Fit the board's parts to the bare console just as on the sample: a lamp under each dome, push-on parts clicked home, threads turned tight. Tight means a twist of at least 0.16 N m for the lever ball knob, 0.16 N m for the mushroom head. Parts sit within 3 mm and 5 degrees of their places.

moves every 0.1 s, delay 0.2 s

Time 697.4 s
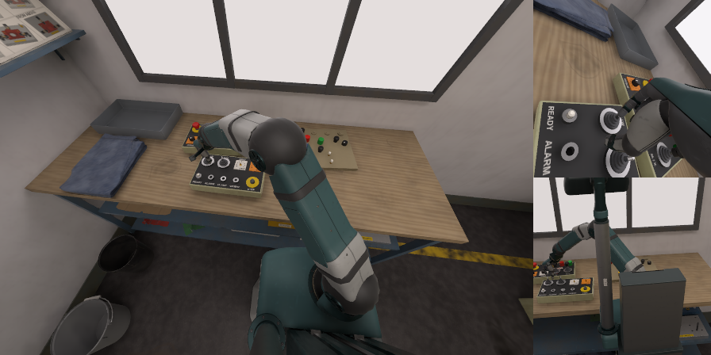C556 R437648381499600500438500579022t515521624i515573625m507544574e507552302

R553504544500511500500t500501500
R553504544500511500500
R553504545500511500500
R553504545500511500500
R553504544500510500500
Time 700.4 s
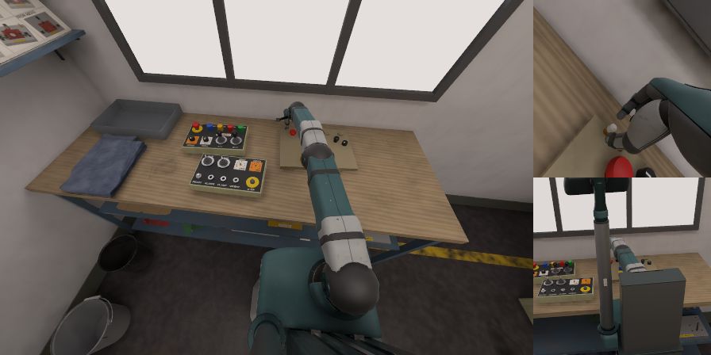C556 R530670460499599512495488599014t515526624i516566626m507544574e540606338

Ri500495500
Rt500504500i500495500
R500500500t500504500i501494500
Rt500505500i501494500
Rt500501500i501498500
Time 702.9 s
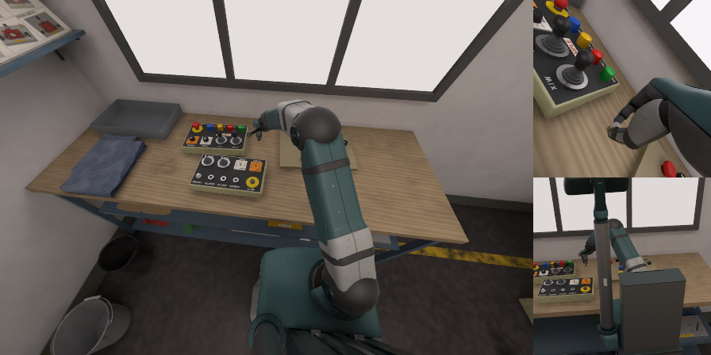C556 R485655415497600507468492594001t515534624i516556625m507544563e523556314

R453490454498490499500
R453490455498490499500
R453490455498489499500
R453490454498489499500
R453490454498489499500
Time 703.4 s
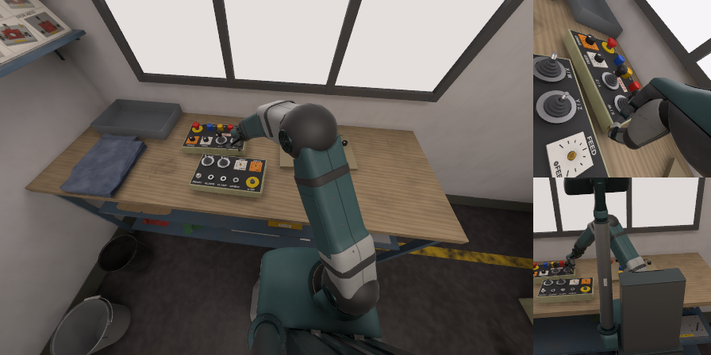C556 R462650392498600504451495587001t515534624i516556625m507544563e516548303

R453493454498489499500
R455498455498489499500
R464511464499491500500
R475523475499494500500t503512497m500501500
R486529487
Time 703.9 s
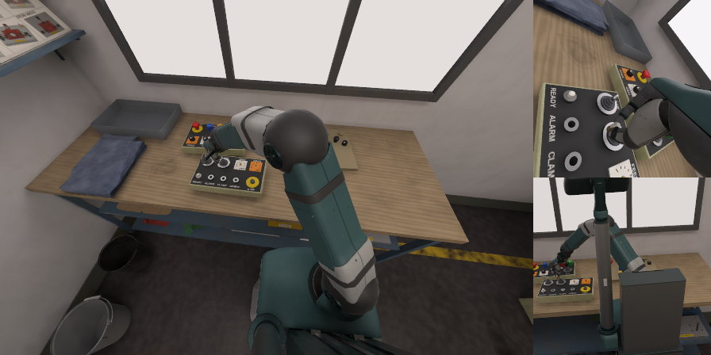C556 R441647372499600501436499577001t515534624i516556625m507544563e510545295

R494525495499499500500
R498515498
hold
hold
hold
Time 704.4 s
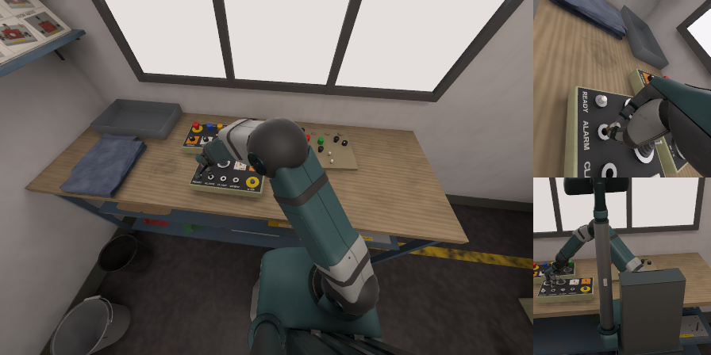C556 R434658365500600500432500573001t516534624i516556625m507545563e504550296

R501503499501500502500
R502506498503500503500
R502508498
R500508500501500501500
R500509500
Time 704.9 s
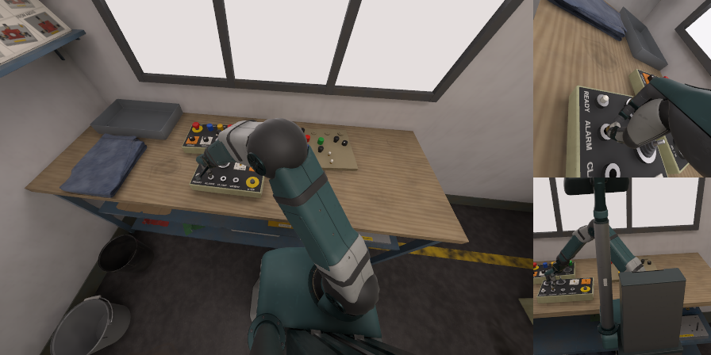C556 R435660364497600503432496573001t516534624i516556625m507545563e504550296

R500508500
hold
hold
hold
R501502499
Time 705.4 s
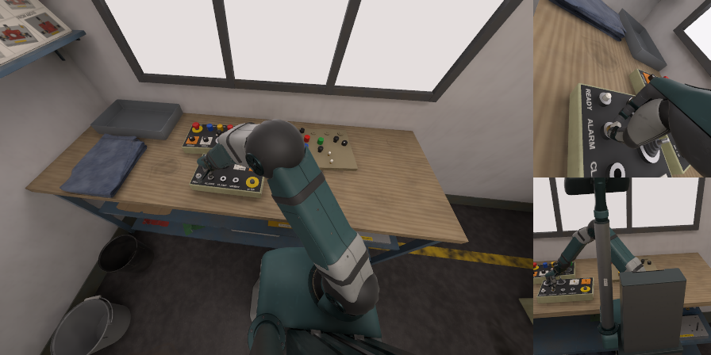C556 R434662365496600503432495573001t516534624i516556625m507545563e503551297

R501498500
R500497501
R500497502500499499500
R500498502
hold
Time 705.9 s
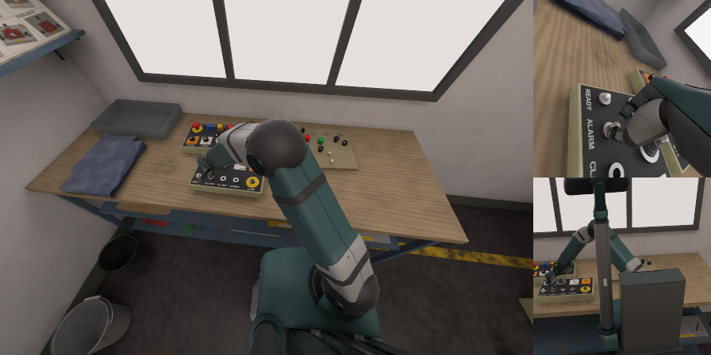C556 R435661365497600503432496573001t516534624i516556625m507545563e504551297

hold
hold
R500503501499501500500
R501506501498502500500
R501508501
R500507500
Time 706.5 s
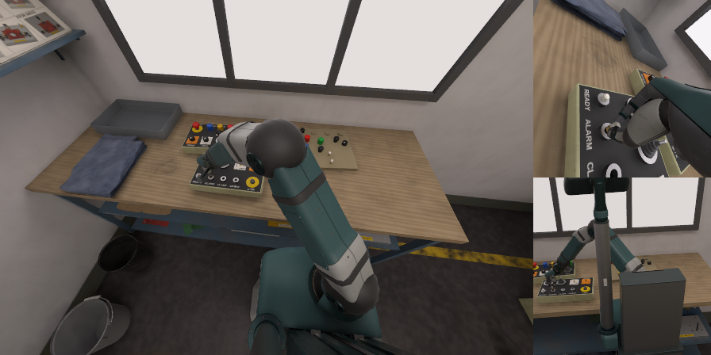C556 R434661365498600503431496573001t516534624i516556625m507545563e503551297

R500504500
hold
hold
hold
Rt501506498i501495498
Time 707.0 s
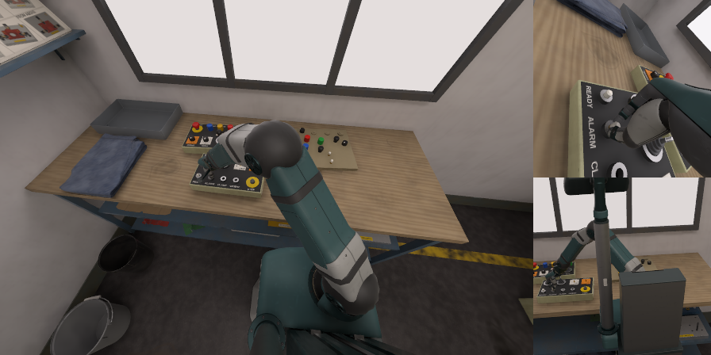C556 R435664365498600501432497574002t516534624i516556625m507545563e503552298

R500499500t499500500i500499500
R500496500t500498500i500502500
R500492500t500496500i499504500
R500489499499500499500
R500488498499499498500
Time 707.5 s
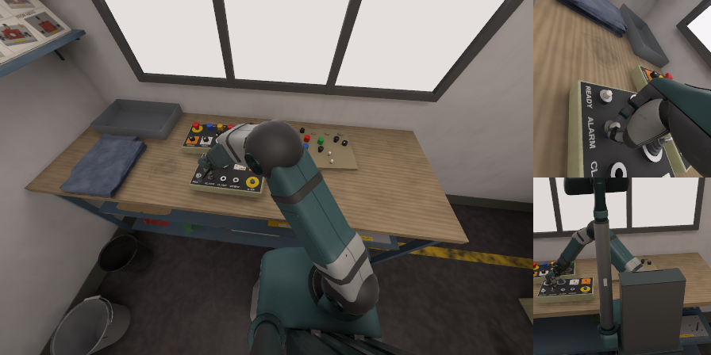C556 R435663365498600501432497574004t516532625i516558625m507545563e503552298

R500491498499499498500t500501500i500503500m500498503
Rm500497505
Rt499501500i500502500m500499507
Rm500500504
Rt499505500i500496500m499501506
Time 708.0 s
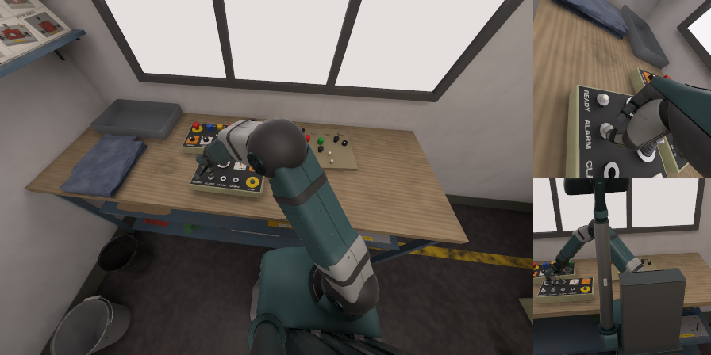C556 R435659365500600500432500573007t516530624i516562625m507543566e504550297

R500501500
R500502500t500505500i500495500
R500502500t500505500i500495500
R501502500t500505500i501495500
R501502500t500505500i501495500
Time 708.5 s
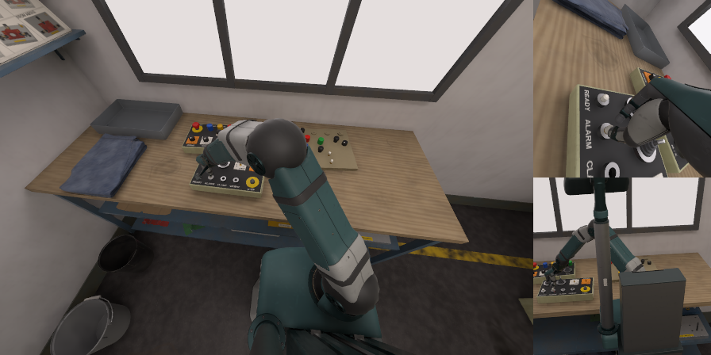C556 R435659365500600500432500573000t515536624i516558625m506543574e504551297

R500503500t500505500i501495500
R500505500t500503499i500497499
R500507500t500508497i501492497m500500499
R500508500i501491497m500500497
R500510500t500507499i500496499
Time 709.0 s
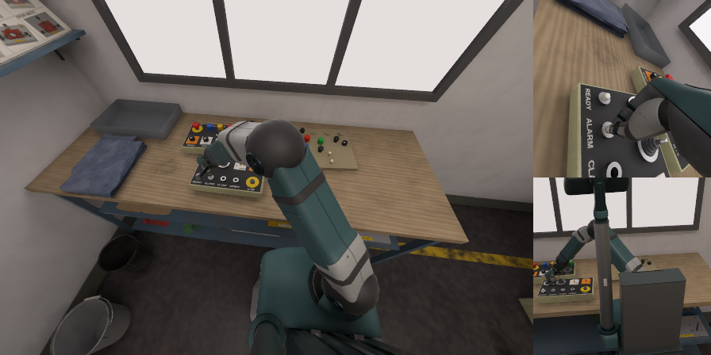C556 R435661365500600500432500573000t515541625i517553626m506543574e503551297

R501513500t500506499i500498499
R501516499t501508499i501496499m501500500
R501516499t502514496i502489496m500500499
Rt501506498i501497499
R501509500t501509497i501493497
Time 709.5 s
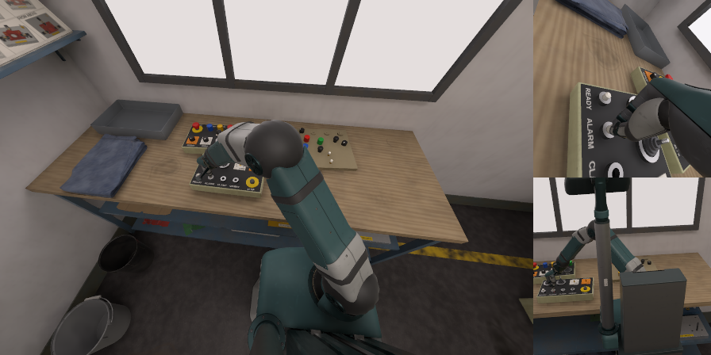C556 R434662366499600501432499573000t514540625i517551626m506543571e502552299

R500502500t501510497i501490497m500500498
R500495500
R500489500
R500490500t501508497i501492497
R501495500
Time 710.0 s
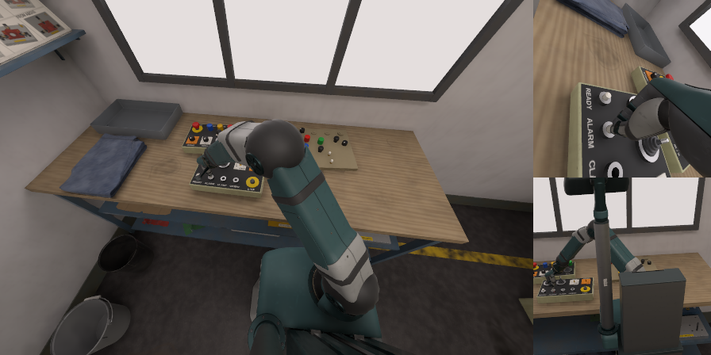C556 R435660365500600500432500573000t514542625i516552626m506543569e504550297

Rt502510497i502490497
Rt502513496i502487496m500501498
R501498500
R507494501500501500500t502505498i501495498m501500500
R515490503500502500500t501491500i499511501m500499505
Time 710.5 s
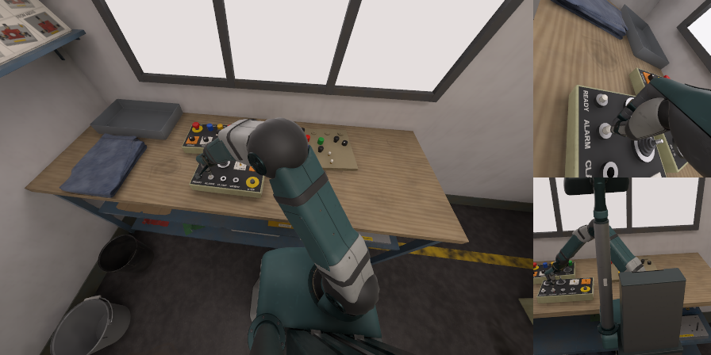C556 R435658365500600500432500573000t514542625i517552626m506544568e504550296

R528490505500505500500t501481499i499522501m500499507
R541494508500507500500t500481499i498525501
R554498511500509500500i499515498
R563500513500511500500t500494500
R568501514500512500500
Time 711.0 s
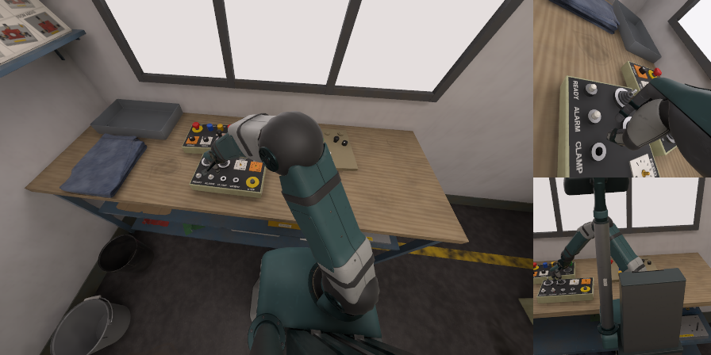C556 R445655367500600500436500577014t515527625i516567627m506543573e510545295

R569501514500513500500
R569501514500513499500t501501500i500499500
R570501515500514499500
R570500515500514500500t500501500
R570501515500515500500
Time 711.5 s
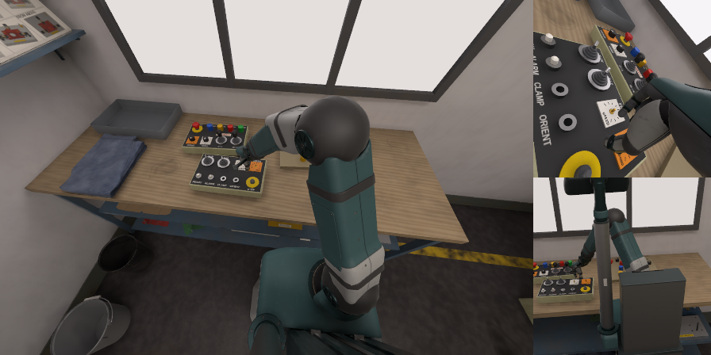C556 R482655373499600500457499590022t515521624i515573625m506543574e526538294

R570501515500515499500
R571501514499515499500
R571501514500515499500
R571501514500515499500
R571501514500515499500
